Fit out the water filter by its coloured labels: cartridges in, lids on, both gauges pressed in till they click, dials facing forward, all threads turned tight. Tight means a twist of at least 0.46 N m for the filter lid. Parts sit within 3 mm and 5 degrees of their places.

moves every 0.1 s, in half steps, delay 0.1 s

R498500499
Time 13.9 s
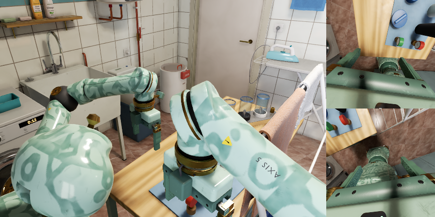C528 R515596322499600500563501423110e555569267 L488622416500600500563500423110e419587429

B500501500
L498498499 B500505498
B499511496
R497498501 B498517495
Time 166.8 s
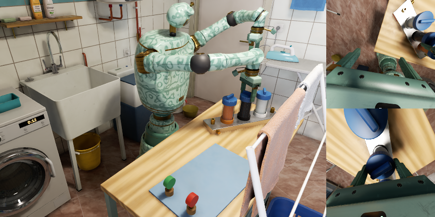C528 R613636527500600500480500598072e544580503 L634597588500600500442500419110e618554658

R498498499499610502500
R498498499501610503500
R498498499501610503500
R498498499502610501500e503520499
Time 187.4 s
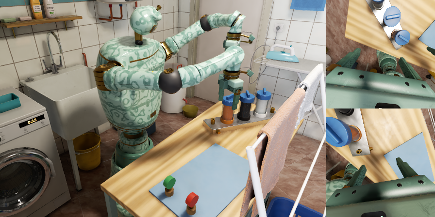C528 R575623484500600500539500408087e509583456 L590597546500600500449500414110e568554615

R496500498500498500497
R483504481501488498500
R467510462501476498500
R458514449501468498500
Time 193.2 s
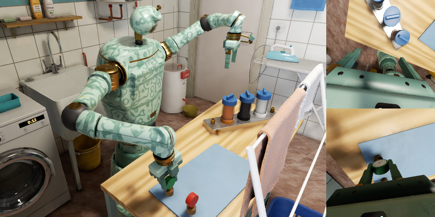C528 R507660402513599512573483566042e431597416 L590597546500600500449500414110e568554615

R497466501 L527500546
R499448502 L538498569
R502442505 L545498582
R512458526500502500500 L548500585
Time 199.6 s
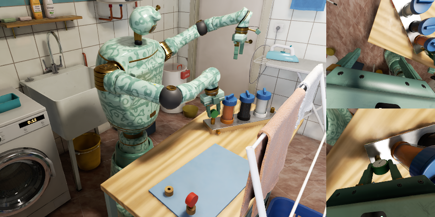C528 R569653512518598503594482528042e510600457 L612596585500600500449500414110e565564635

R499502502
R499498502
R499496502
hold
hold
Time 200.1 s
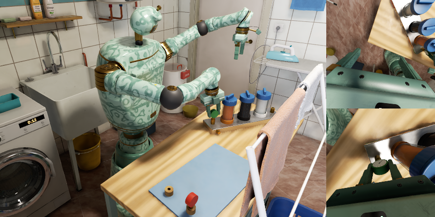C528 R569653512517598503594482528042e510600457 L613596585500600500449500414110e565564635

R499496502499500502518
hold
hold
hold
hold
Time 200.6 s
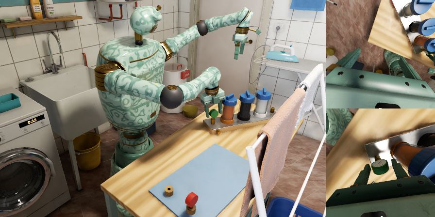C528 R569653512517599503594483528060e510600457 L613596585500600500449500414110e565564635

hold
hold
hold
R498500499
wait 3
R498472499
R498442499
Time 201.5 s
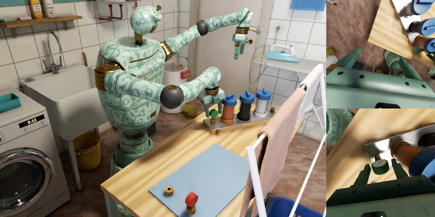C528 R568652512516599503595483528060e510600457 L613596585500600500449500414110e565564635

R497418501
R498404499
R497396496
R494406486499498502500
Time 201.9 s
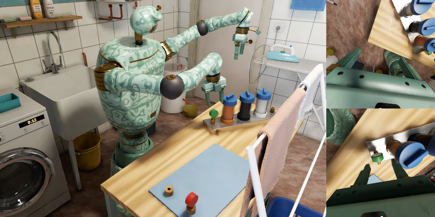C528 R568633512517599503594483528060e511589457 L613596585500600500449500414110e565564635

R484450450498494504500
R472496415497492505500
R466518399495490506500
R466520399495490506500
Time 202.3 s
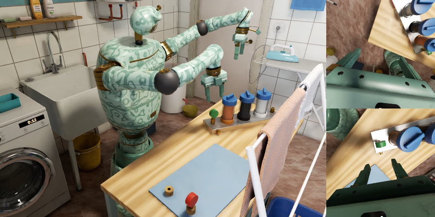C528 R565625502515599502594485532060e506581450 L613597585500600500449500414110e565564635

R465518401495490506500
R466518399494490508500
R466518399496490509500
R465520401496490509500
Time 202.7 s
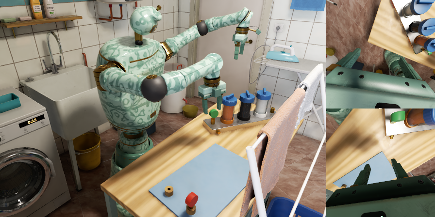C528 R557629477509600499591492541060e495581437 L613596585500600500449500414110e565564635

R467518402495490506500
R468516400495490506503
R466518399497490507500
R465518401497492507500
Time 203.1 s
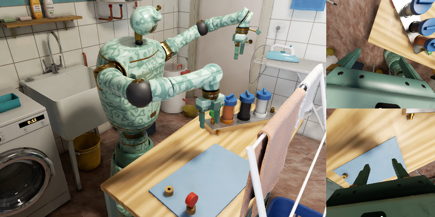C528 R551633457504600497588497547063e483582428 L613596585500600500449500414110e565564635

R467518402495492506500
R468518400495490506500
R467518402496490509500
R467518402496490509500
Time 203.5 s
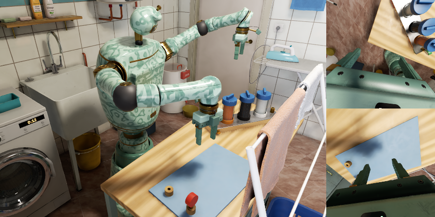C528 R543638432499600494584504554063e473582422 L613596585500600500449500414110e565564635

R466516399497490507500
R466516399497490507500
R466518399497490507500
R468518400497490507500
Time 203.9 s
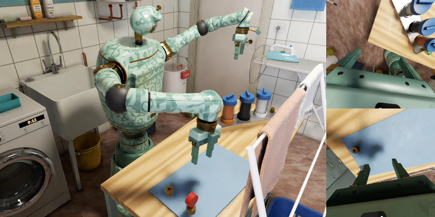C528 R535642410493599492579510560063e467583420 L613596585500600500449500414110e565564635

R469518403495490506500
R469520407495490506500
R476518426497492505500
R485514448498494504500
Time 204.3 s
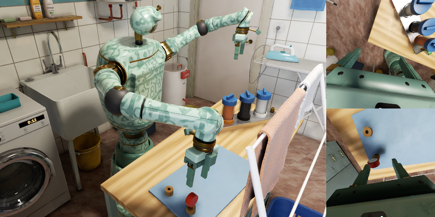C528 R528646389489599490574515566063e467584420 L613596585500600500449500414110e565564635

R492510472
R495504487
R498500495497500501500
hold
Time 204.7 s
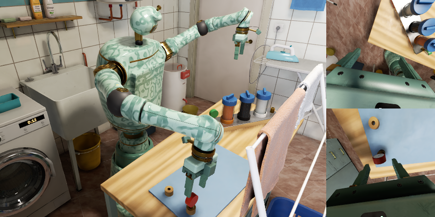C528 R527648383488599489572517567063e468586420 L613596585500600500449500414110e565564635

hold
hold
hold
R494514499
R488528497
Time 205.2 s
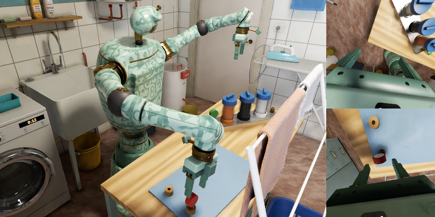C528 R527648383487598488572518567063e468586420 L613596585500600500449500414110e565564635

R488536497
R491538496
R493536497
R496528498
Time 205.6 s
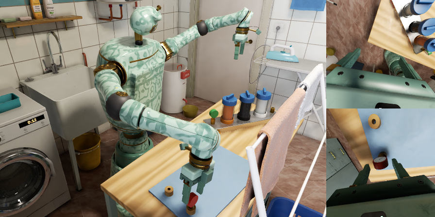C528 R525655382487598488572518567063e467590419 L613596585500600500449500414110e565564635

R498516499
hold
hold
R497500501500500500471
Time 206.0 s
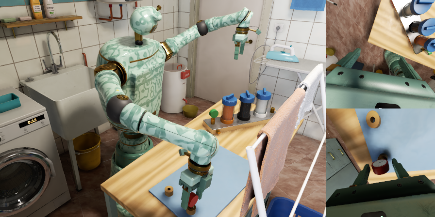C528 R524660382487598488572518567063e467592419 L613596585500600500449500414110e565564635

hold
hold
R500498500
hold
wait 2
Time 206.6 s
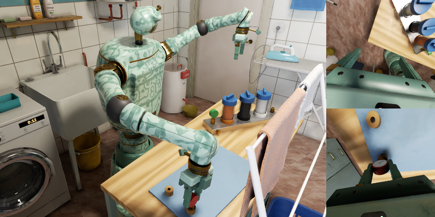C528 R524660382487598488572518567042e467592419 L613596585500600500449500414110e565564635

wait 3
R499498502
hold
hold
R500482500
R500466500
R497450501
R498442504
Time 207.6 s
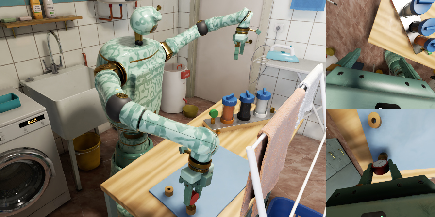C528 R524658382487598488572518567042e467590419 L613596585500600500449500414110e565564635

R498444517
R501454536
R503450555
R504440566
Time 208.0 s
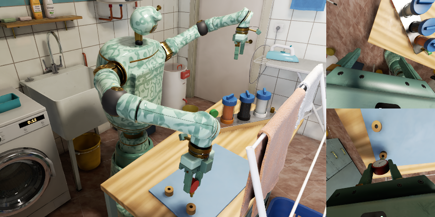C528 R524645386487598488572517567042e464584419 L613596585500600500449500414110e565564635

R503434572
R503434572
R503434572
R504436571
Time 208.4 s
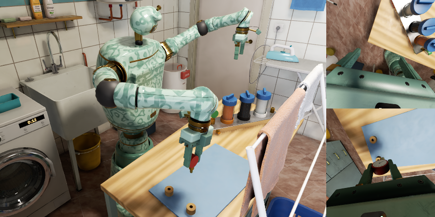C528 R525633399488598488572518567042e461576419 L613596585500600500449500414110e565564635

R504436571
R504436571
R503446559
R502462543
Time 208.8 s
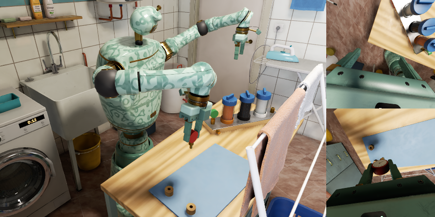C528 R526618416488598488572517567042e461569421 L613596585500600500449500414110e565564635

R500480522
R501492507
R499498502
hold
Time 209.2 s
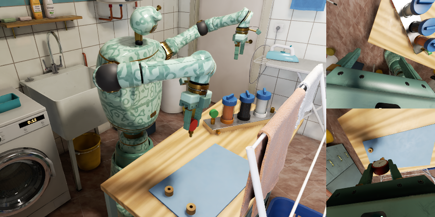C528 R527613422487599488572517567042e462565422 L613596585500600500449500414110e565564635

hold
B502502505
B504506515
B507510525
B510514535
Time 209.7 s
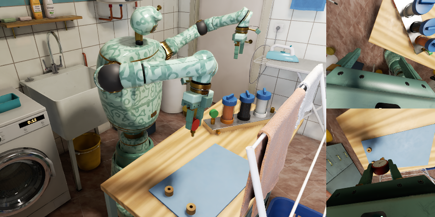C528 R530613423488599488571517568042e465566423 L613596588500600500451500413110e565564638

B513518545
B515522553
B516525560
B518528567
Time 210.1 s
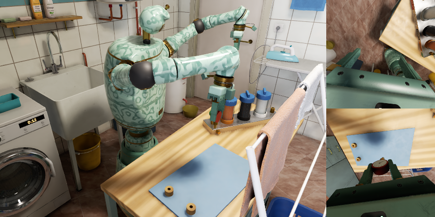C528 R555613439489599487561517577042e491566430 L616596613500600500463500407110e561564656

B519530572
B520531575
B521532578
B521532579
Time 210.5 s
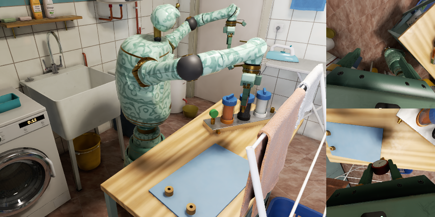C528 R592613471492599485543517588042e531566448 L613596654500600500483500401110e550564684

B521532578
B520532576
B519530572
B518528567
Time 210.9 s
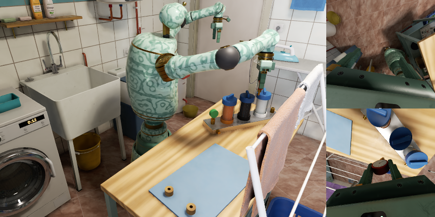C528 R619613509496598483524517596042e569565477 L602597692500600500505500400110e532564711

B517525562
B515522555
B513519547
B511515537
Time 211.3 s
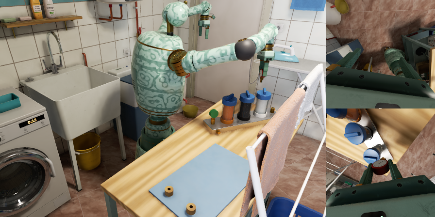C528 R639613553499598483502517598042e593565507 L582597729500600500526500404110e512564729

B508511527
B505507517
hold
hold
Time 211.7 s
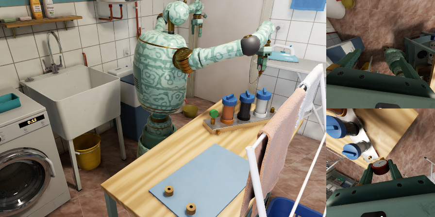C528 R644613573501598483493517598042e603565522 L572597742500600500535500406110e502564736

hold
hold
hold
R504506487503516499500
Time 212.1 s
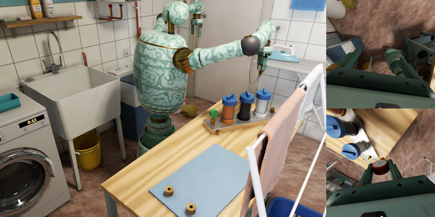C528 R644613572501599483493517598042e603566522 L572596742500600500535500406110e502564736

R511512472503532499500
R514516467503536499500
R513516468503536499500
R512514470503538499500
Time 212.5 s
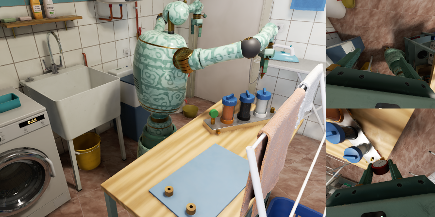C528 R646615569499599484509516598042e603568519 L571596742500600500535500406110e502564736

R512514470503538499500
R513516468500538500500
R513516468500538500500
R513516468500536500500
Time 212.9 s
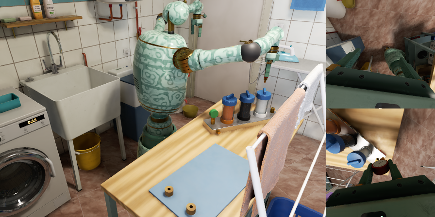C528 R649618562495599487536514592042e602572516 L571596742500600500535500406110e502564736

R513516468500536500500
R513514468500538500500
R513514468500538500500
R513516468500536500500
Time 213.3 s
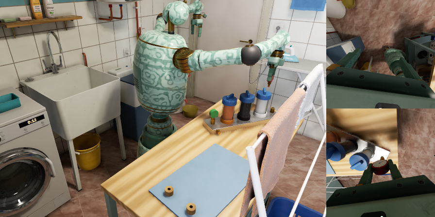C528 R652622555491599489561514578042e602575514 L571596742500600500535500406110e502564736

R513516468499536502500
R512516470499536502500
R512516470499536502500
R513516468499538502500
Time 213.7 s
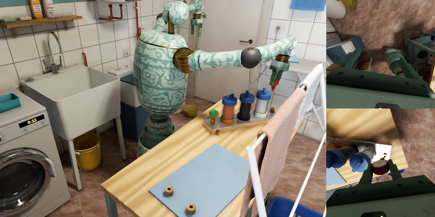C528 R655626547487599492582515555042e602578512 L572596742500600500535500406110e502564736

R512522470496536503500
R510542480497524501500
R505562489500512500500
R501562494500506500500
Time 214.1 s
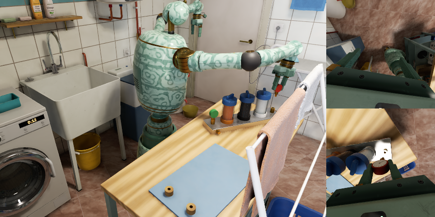C528 R658633542484598494593517533042e602581512 L571596742500600500535500406110e502564736

R499546497
R499528502
R499514502
hold
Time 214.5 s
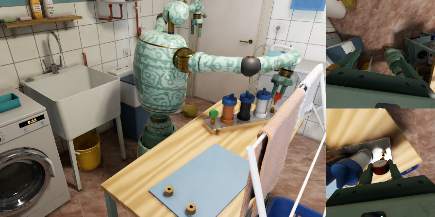C528 R658644541483598495594517530042e603587512 L572596742500600500535500406110e502564736

R498500499
hold
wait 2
R497506501
R495516502498500499500
